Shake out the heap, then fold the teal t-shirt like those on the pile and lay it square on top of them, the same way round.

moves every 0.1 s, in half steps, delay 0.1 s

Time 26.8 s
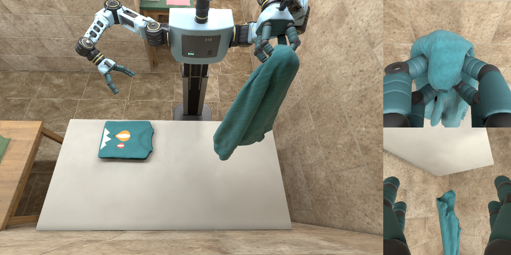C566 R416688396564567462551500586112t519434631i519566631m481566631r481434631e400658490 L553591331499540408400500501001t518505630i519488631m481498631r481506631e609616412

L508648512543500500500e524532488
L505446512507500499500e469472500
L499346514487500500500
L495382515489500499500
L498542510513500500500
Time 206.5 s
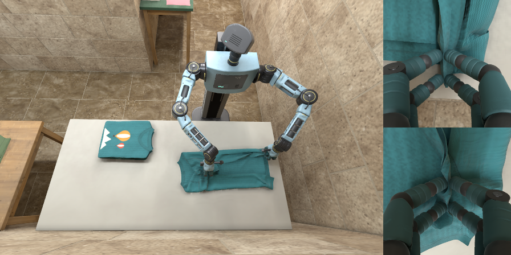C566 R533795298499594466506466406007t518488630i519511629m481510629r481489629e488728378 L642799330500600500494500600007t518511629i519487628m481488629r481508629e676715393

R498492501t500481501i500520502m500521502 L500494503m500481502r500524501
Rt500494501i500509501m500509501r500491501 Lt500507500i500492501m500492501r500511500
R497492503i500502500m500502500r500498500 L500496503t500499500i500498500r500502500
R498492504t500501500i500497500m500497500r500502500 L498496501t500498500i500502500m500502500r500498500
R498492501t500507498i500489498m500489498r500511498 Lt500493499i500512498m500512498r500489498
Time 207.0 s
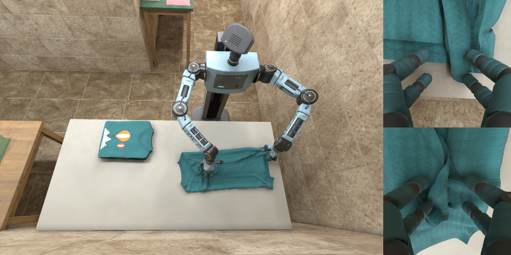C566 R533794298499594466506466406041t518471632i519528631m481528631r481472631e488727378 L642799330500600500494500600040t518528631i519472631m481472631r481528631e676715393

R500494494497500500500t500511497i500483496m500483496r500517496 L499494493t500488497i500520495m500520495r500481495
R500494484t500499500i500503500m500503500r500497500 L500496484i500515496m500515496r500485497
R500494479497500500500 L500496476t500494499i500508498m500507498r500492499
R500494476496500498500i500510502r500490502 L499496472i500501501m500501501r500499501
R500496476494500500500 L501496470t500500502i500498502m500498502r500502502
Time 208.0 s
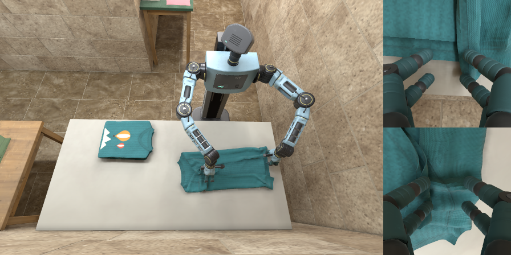C566 R533792289500593462505462408039t518472631i519528631m481528631r481472631e495727376 L643798320500600500494500600038t518527631i519474631m481473631r481527631e670716387

R500480484494500500500 L500480479m500499500
R499464490 L500466484
R499450496496500501500 L499452490
R499444498496500501500 L499446493
R499444498496500501500 L499446493
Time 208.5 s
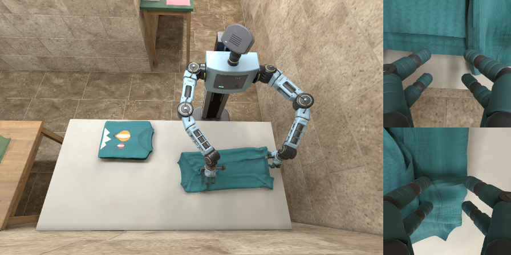C566 R533785287499591459505459409040t518472631i519528631m481528631r481472631e495725375 L643791316500600500494500600039t518528631i519473631m481472631r481528631e668714386

R499446498494500500500 L499450493
R499462498 L500464494
L499480498
hold
hold
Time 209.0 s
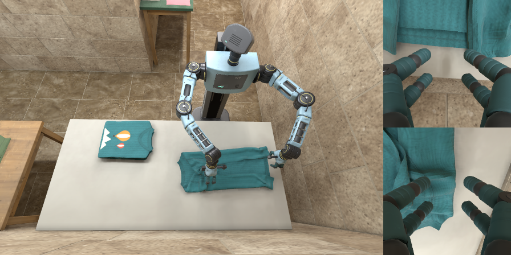C566 R534778286499590457505457410040t518472631i519528631m481528631r481472631e494721375 L643785315500600500494500600039t518528631i519473631m481472631r481528631e668712386

R498498504
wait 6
R498498504
hold
hold
hold
R495476512499514493500t500488500i500512500m500512500r500487500 L489472502497488503500t500512500i500488500m500489500r500511500
R493452522498526486500t500476500i500524500m500524500r500476500 L479446503492474507500t500523500i500476500m500477500r500523500
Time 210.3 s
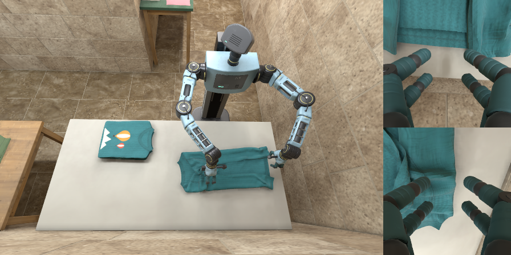C566 R533778286499590457505457410041t518472631i519528631m481528631r481472631e493721375 L643785315500600500494500600040t518528631i519472631m481472631r481529631e668712386

R489432530497538479500t500467500i500534500m500534500r500466500 L470426502488462510500t500532500i500467500m500467500r500533500e512466514
R489426533496540477500t500474500i500528500m500528500r500472500 L466420503488458513500t500526499i500471499m500471499r500528499
R488426532498542476500 L464418502488458513500t500516499
R489426530499542477500 L466420500488458513500r500508499
R489428530499542477500 L466420500488458513500
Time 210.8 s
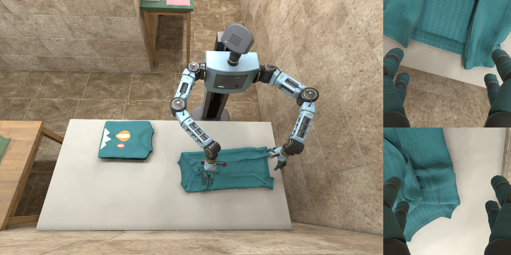C566 R532765291501589455476457413112t518435631i519565632m481565631r481435631e484716378 L637770315493599491468506595112t518565631i519435631m481435631r481564631e671705390

R491426529499542477500 L466420500488458513500
R489426530497542479500 L467418502488458513500
R489426530496542477500 L464418502486458512500
R490428532497542479500 L464418502486458512500
R489426530498542476500 L464420502486458512500
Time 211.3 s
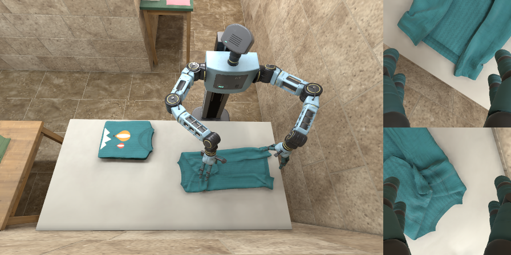C566 R530750297502588453444462426112t518434631i519566632m481566631r481434631e478711381 L630754314489597479441510580112t518566631i519434631m481434631r481566631e673700393

R489426530499540477500 L464420502488458513500e494466508
R489426530499540477500 L464420502488458513500
R490426532497542479500 L464420502488458513500
R489426530496542477500 L464418502486458512500
R492426531496542477500 L466418500486458512500
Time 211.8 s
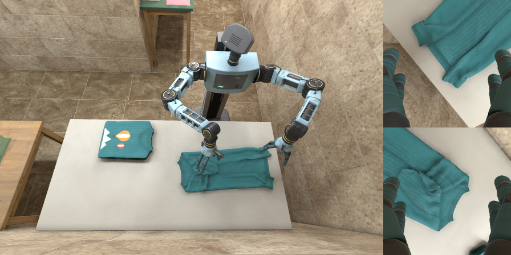C566 R528734303502587451420472447112t518434631i519566632m481566631r481434631e474706384 L623737314489594467419510557112t518566631i519434631m481434631r481566631e672693395

R491426529497542479500 L466420500486458512500
R492426531499542477500 L464420502488458513500
R489426530499542477500 L464420502488458513500
R489428530498542476500 L464420502488458513500
R489428530497542479500 L464420502486458512500e465458499
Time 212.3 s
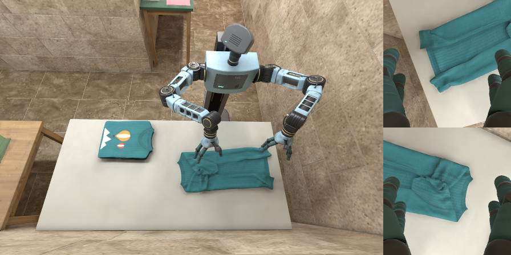C566 R526719309501586449404486474112t518434631i519566632m481566631r481434631e473700386 L616721313492590456405506530112t518566631i519434631m481434631r481566631e668686395

R490428532497540479500 L464420502486458512500e460456500
R492430531497538479500 L467424502486460512500
R495448522497528484500 L476444502491472508500
hold
L496488501498494501500
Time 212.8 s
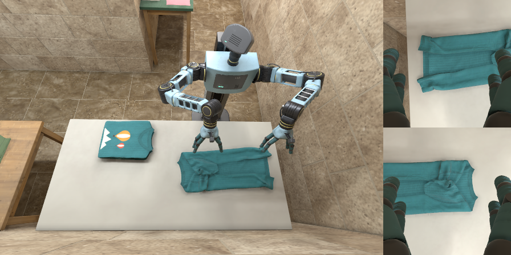C566 R524706314500585447400500500112t518434631i519566632m481566631r481434631e473696387 L609706313499585448400500503112t518566631i519434631m481434631r481566631e661679395

hold
hold
hold
hold
hold
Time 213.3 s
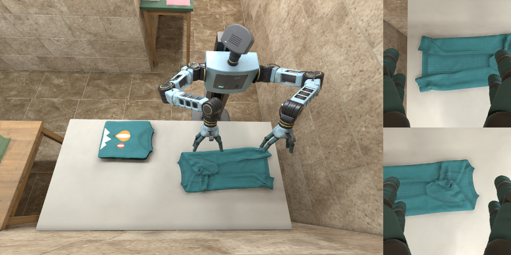C566 R524706314500585447400500501112t518434631i519566632m481566631r481434631e473696387 L609706313499585448400500501112t518566631i519434631m481434631r481566631e661679395

L501500504
hold
hold
hold
R500518503t500512500i500488500m500488500r500512500
R500536500
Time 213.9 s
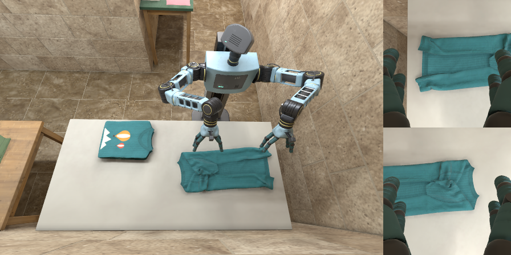C566 R524706314500585447400500501109t518438632i519563632m481563632r481437632e473696387 L610706313499585448400500502112t518566631i519434631m481434631r481566631e661679396

R500552500t500510499i500490499m500490499r500510499
R502556499t500510499i500491499m500490499r500510499
R502556499t500511500i500490500m500489500r500511500
R502556499t500512500i500489500m500488500r500512500
R502556499t500512500i500489500m500488500r500512500
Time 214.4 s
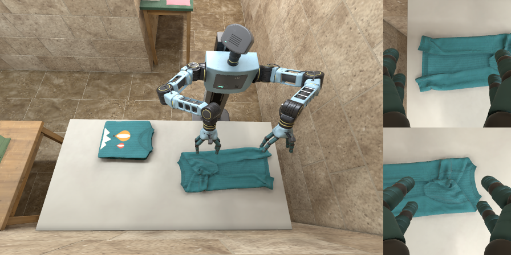C566 R525717313500585447400500501073t518457631i519546632m481545631r481454631e470701387 L609706313499585448400500502112t518566631i519434631m481434631r481566631e661679396

R500558500t500512500i500489500m500489500r500511500
R500556500t500512500i500489500m500488500r500511500
R503556500t500512500i500489500m500488500r500512500e491518502
R502556499t500512500i500488500m500488500r500512500
R503558500t500512500i500488500m500488500r500512500
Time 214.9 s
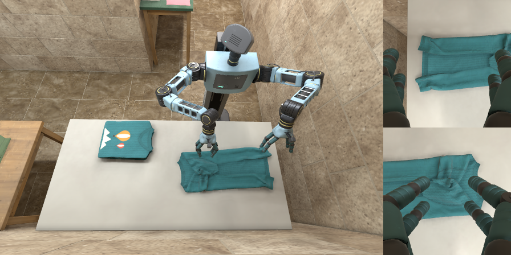C566 R525729313499585447400500501038t518476631i519530632m481528631r481471631e468706388 L609706313499585448400500502112t518566631i519434631m481434631r481566631e661679396

R502556499i500487500m500487500r500513500
R502556499t500506500i500488500m500492500r500511500
R502556499i500493500m500494500r500506500
R502556499t500504499i500494498m500494498r500505498
R500558500t500511495i500484493m500483493r500516493
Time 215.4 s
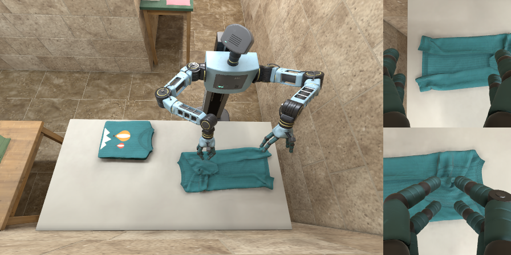C566 R525741312500585447400500501014t518486631i519516631m481515631r481485631e467710388 L609706313499585448400500502112t518566631i519434631m481434631r481566631e661679396

R500556500t500501500i500498500m500499500r500501500
R500556500498500501500t500497502
R502556499
R503558500
R503556500i500502500
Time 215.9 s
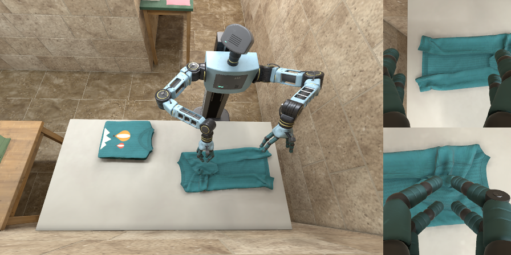C566 R525753311499584446400500501010t518486632i519513631m481514631r481486631e466715388 L609706313499585448400500502112t518566631i519434631m481434631r481566631e661679396

R503556500
R502556499
R502556499
R502556499
R502558499
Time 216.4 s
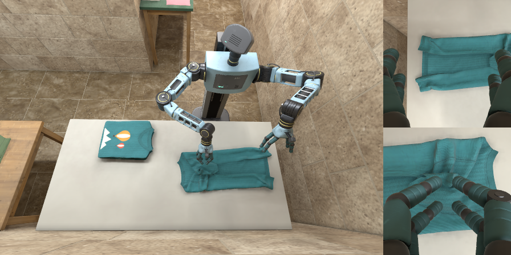C566 R526765310499584446400500501012t518486632i519514631m481514631r481486631e466720388 L609706313499585448400500502112t518566631i519434631m481434631r481566631e661679396

R502556499
R502556499
R502556499
R500558500
R502556499
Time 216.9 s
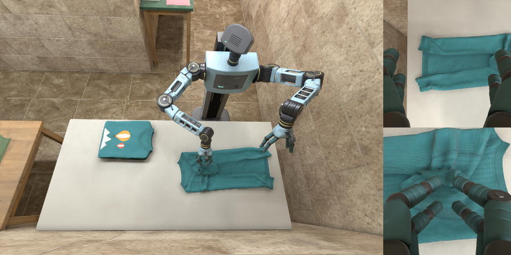C566 R526777310499584446400500501012t518486632i519514631m481514631r481486631e467725388 L609706313499585448400500502112t518566631i519434631m481434631r481566631e661679396

R502552499
R500550497
R500548497
R499544496
R500530497e507506496
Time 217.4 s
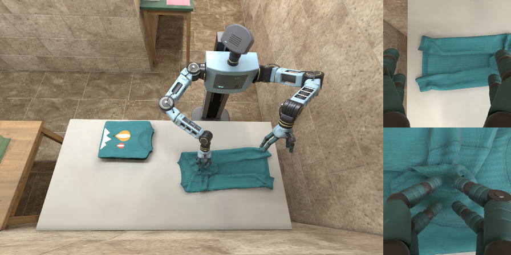C566 R526788309499584446400500501012t518486632i519514631m481514631r481486631e469729387 L609706313499585448400500502112t518566631i519434631m481434631r481566631e661679396

hold
hold
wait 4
R500498500
hold
hold
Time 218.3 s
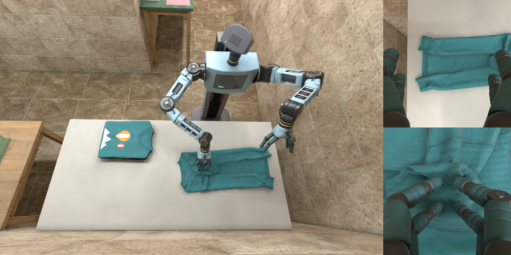C566 R526790308499584446400500501012t518486632i519514631m481514631r481486631e469729387 L609706313499585448400500502112t518566631i519434631m481434631r481566631e661679396

hold
R500514500
R500526497
R501526489
R500514479
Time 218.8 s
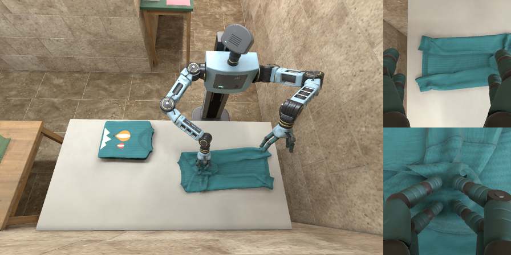C566 R526793307499584446400500501012t518486632i519514631m481514631r481486631e470730386 L609706313499585448400500502112t518566631i519434631m481434631r481566631e661679396

R499504472
R501500467
R500498466
R500496466497500500500
R498496467
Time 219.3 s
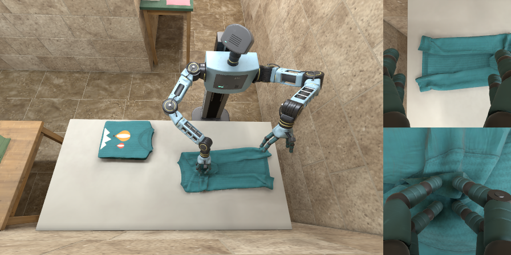C566 R526794300499584446400500501012t518486632i519514631m481514631r481486631e474731384 L609706313499585448400500502112t518566631i519434631m481434631r481566631e661679396

R500496469
R501498467
R500498469
R500498469497500500500
R500498469494500500500
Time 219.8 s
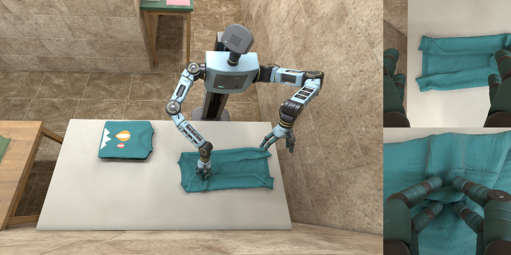C566 R526793293499584446400500501012t518486632i519514631m481514631r481486631e479731382 L610706313499585448400500502112t518566631i519434631m481434631r481566631e661679396

R501498470493500501500
R499498472493500501500
R499498472493500501500
R499498472492500499500
R499498472492500499500
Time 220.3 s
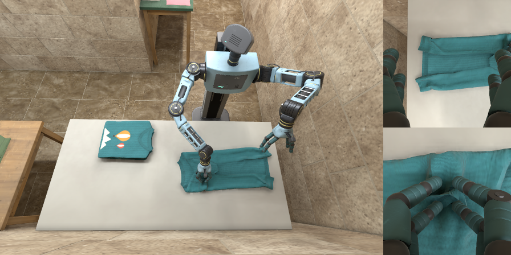C566 R526793287499581442400500501012t518486632i519514631m481514631r481486631e483732380 L610706313499585448400500502112t518566631i519434631m481434631r481566631e661679396

R499496472492500499500
R498496470492500499500
R499496472492500499500
R499498472493500501500
R498496473493500501500
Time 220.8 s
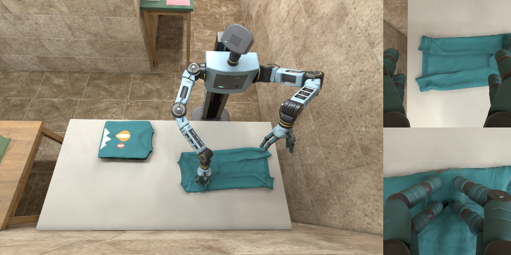C566 R526793280499578438400500501012t518486632i519514631m481514631r481486631e488733379 L610706313499585448400500502112t518566631i519434631m481434631r481566631e661679396

R495484478
R490472485
R485462489
R482460492
R481458493
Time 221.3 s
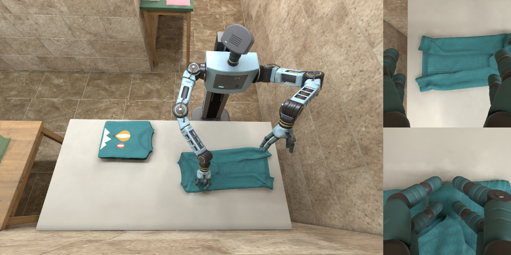C566 R524788276499577436400500501012t518486632i519514631m481514631r481486631e489731378 L610706313499585448400500502112t518566631i519434631m481434631r481566631e661679396

R479460494
R468474493
R455490494
R441502493
R437506494
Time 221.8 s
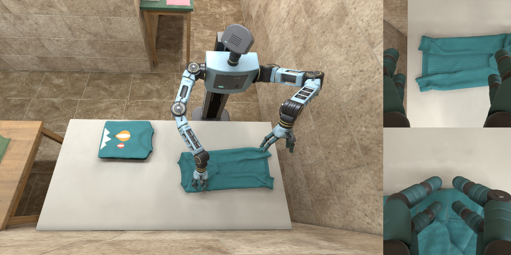C566 R517784274499577436400500501012t518486632i519514631m481514631r481486631e486729378 L610706313499585448400500502112t518566631i519434631m481434631r481566631e661679396

R437508494
R441508495
R458506497
R476502500
hold
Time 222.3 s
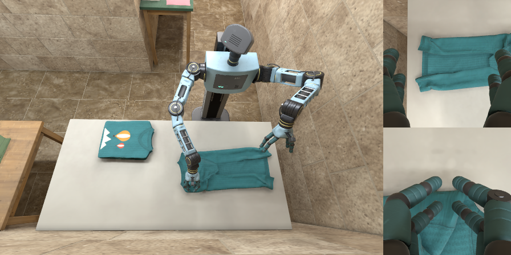C566 R506785272499577436400500501012t518486632i519514631m481514631r481486631e483730380 L609706313499585448400500502112t518566631i519434631m481434631r481566631e661679396

hold
hold
R501510502
R504524502
R504536502497500500500
R504538502
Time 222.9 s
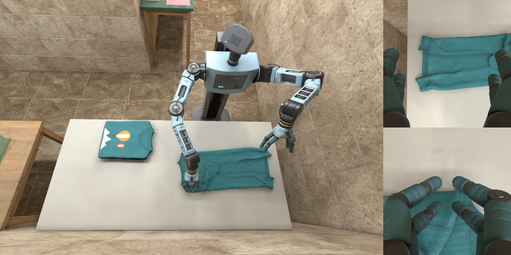C566 R506788272499577436400500501012t518486632i519514631m481514631r481486631e484731380 L609706313499585448400500502112t518566631i519434631m481434631r481566631e661679396

R504540502
R504536502
R503526503
hold
hold
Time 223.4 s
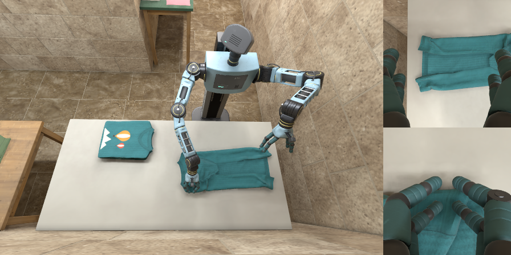C566 R507795272499576435400500501012t518486632i519514631m481514631r481486631e487735379 L609706313499585448400500502112t518566631i519434631m481434631r481566631e661679396

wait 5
R501498504
hold
hold
hold
R500500503
R500504503
R500506503
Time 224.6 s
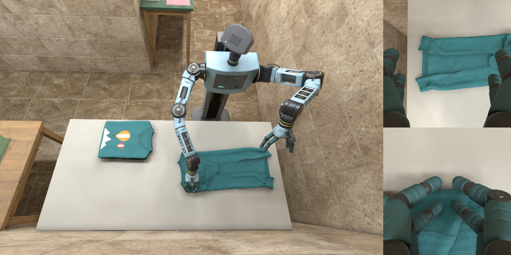C566 R507796272499576435400500501012t518486632i519514631m481514631r481486631e487735379 L609706313499585448400500502112t518566631i519434631m481434631r481566631e661679396

R501508504
R500510503
R498510504
R498510504
R498510504
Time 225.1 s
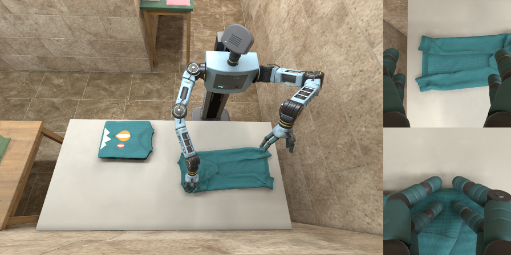C566 R507798272499576435400500501012t518486632i519514631m481514631r481486631e488736379 L609706313499585448400500502112t518566631i519434631m481434631r481566631e661679396

R500510503
R500512503
R500498503
hold
hold
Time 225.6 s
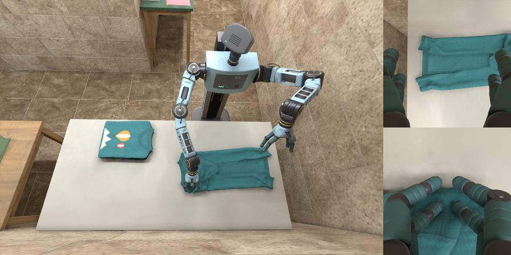C566 R507799272499576435400500501012t518486632i519514631m481514631r481486631e489736379 L610706313499585447400500502112t518566631i519434631m481434631r481566631e661679396

hold
hold
hold
hold
R495500504
R493500504
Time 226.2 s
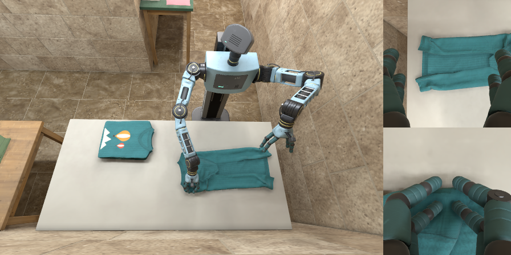C566 R507799272499576435400500501012t518486632i519514631m481514631r481486631e488736379 L610706313499585448400500502112t518566631i519434631m481434631r481566631e661679396

R490500503
R487498503
R486500502r500501500
R486500502
R487500500500500500500
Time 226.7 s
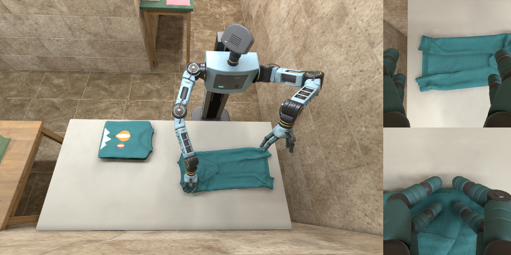C566 R505799272499576435400500501012t518486632i519514631m481514631r481485631e487736380 L610706313499585448400500502112t518566631i519434631m481434631r481566631e661679396

R489500502
R489500502
R486500502m500500501
R486500502
R486500502m500501501
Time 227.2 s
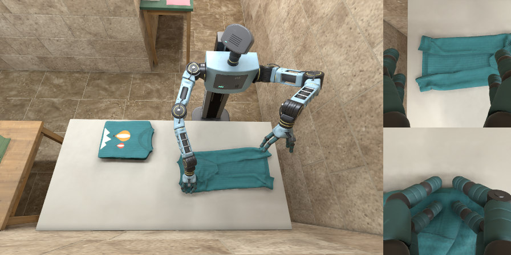C566 R502799272499577436400500501012t518486632i519514631m481513631r481485631e487736380 L610706313499585448400500502112t518566631i519434631m481434631r481566631e661679396

R487498500r500502500
R489500502
R491500502
Rm500502500
Rm500503500
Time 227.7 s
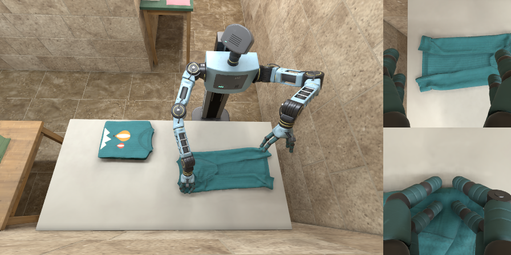C566 R500799271499576436400500501012t518486632i519514631m481513631r481486632e487736380 L610706313499585448400500502112t518566631i519434631m481434631r481566631e661679396

hold
Rr500502499
hold
R500498503t500496499i500504500m500506500r500497499 Lt500495500i500505500m500505500r500495500
R501484504t500484499i500516500m500520500r500483499 L497500500t500488500i500513500m500512500r500488500
R501468507t500473500i500527500m500536499r500467499 L496502495t500489500i500512500m500512500r500489500
R501454507t500476500i500524500m500535497r500466498 L493504492t500489500i500511500m500511500r500489500
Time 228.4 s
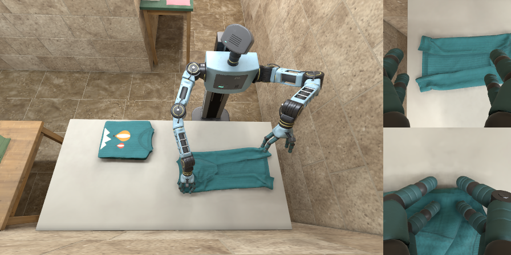C566 R500797271499576436400500501040t518471631i519528631m481531631r481472631e485735380 L609706312499585448400500502096t518556631i519444631m481443631r481556632e661679395

R499448508m500515499r500482500 L493504492t500489500i500511500m500511500r500490500
R502448509m500501500r500496500 L493504492t500490500i500511500m500511500r500490500
R503446510m500495501 L495506491t500491500i500515500m500515500r500486500
R517448525503500500500m500496501r500503501 L490514482497498500500t500498500i500502500m500502500r500499500
R532446546 L485524471t500493500i500510500m500510500r500491500
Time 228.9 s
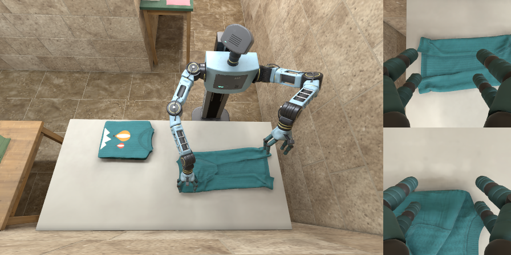C566 R501787273499576436400500501070t518457631i519543631m481544631r481456631e479731381 L608707310499585447400500501067t518542631i519459631m481459631r481542632e659679394

R545448562506498500500 L479532463497496500500t500501500i500498500m500498500r500501500
R551446569506498500500 L476536460r500501499
R554448572508498501500 L478536459498496501500
R556448571508498501500 L478536459498496501500
R556448571508498501500 L478536459497496500500
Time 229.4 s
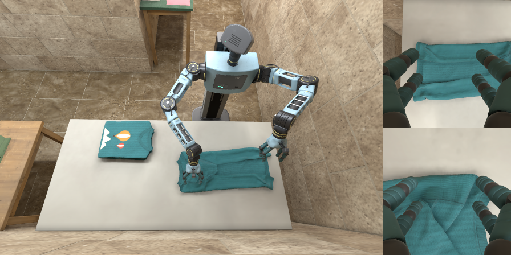C566 R510776286499579439400499501070t518457631i519543631m481543631r481457631e471725385 L603714301501585447400500499069t518543632i519458631m481458632r481543631e652682388

R556448571507498502500 L476538457497496500500
R554448572507498502500 L476538457497496500500
R556446571507498502500 L476538457497496500500
R556446571508498501500 L478536459497496500500
R558448571508498501500 L479536460497496500500
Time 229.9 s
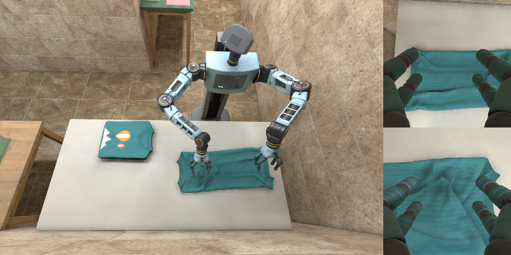C566 R522765300499581442400498499070t518457631i519543631m481543631r481457631e468721387 L598722292503584446400500496069t518543632i519458631m481457631r481543631e644686382

R569462568 L481536466
R580476563 L485534476
R589488558503498500500 L486532483
R595492555 L488534486
R595494555502498499500 L488534489
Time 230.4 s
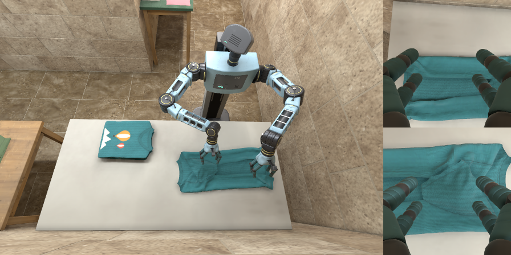C566 R537760313500583444400498498070t518457631i519543631m481543631r481457631e473718384 L595730286503584446400500495069t518543632i519458631m481457631r481543631e638690379

R595494555502498499500 L488534489
R595496555 L488534489
R595494555502498499500 L487532488
R595496555502498499500 L487534488
R594494554502496499500 L487532488
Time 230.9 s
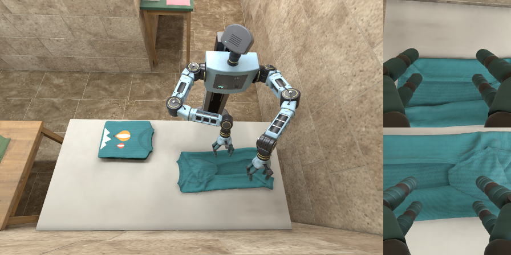C566 R557759323501583445400499497070t518457631i519543631m481543631r481457631e484718378 L592737283503584446400500495069t518543632i519458631m481457631r481543631e634694376

R592494555e570492480 L488534489
R594494557e577490482 L488534489
R594494557502498499500 L488532489
R591496554 L488532489
R566496541502498499500 L491522492
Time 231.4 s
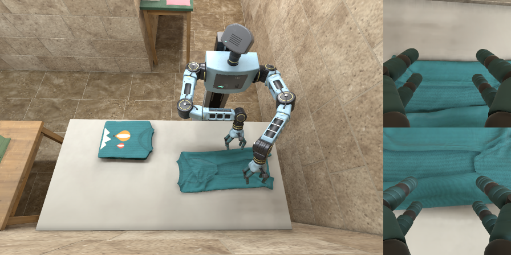C566 R576758334502584445400499495070t518457631i519543631m481543631r481457631e500716374 L590744280503584446400500495069t518543632i519458631m481457631r481543631e630698375

hold
R512498511
hold
hold
hold
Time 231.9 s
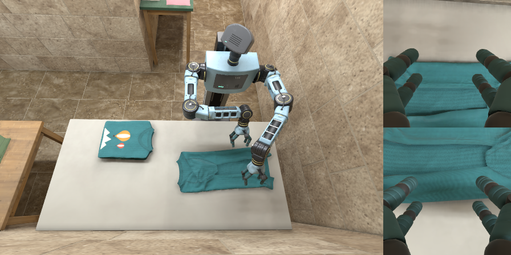C566 R581758337503584446400500495070t518457631i519543631m481543631r481457631e504716374 L589746279503584446400500495069t518543632i519458631m481457631r481543631e628699374

hold
hold
R498500501
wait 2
R498500501 B500502500
B499511500
B499524500
B498537500
